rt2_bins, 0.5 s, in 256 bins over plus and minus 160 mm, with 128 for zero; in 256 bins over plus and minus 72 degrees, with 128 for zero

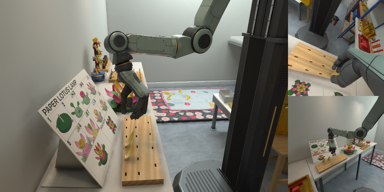R 552 145 145, 34 -3 -94, -85 41 -32, 18, tips 19 37 149, 31 74 150, 8 75 150, -14 48 80. Base. Camera 638 878 517, -18 -91 -38, -98 19 0

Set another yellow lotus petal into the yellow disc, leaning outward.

0 126 162 109 134 129 158 214 128 128 128 128 128 128 128 128 128 128 128 128 128 128 128
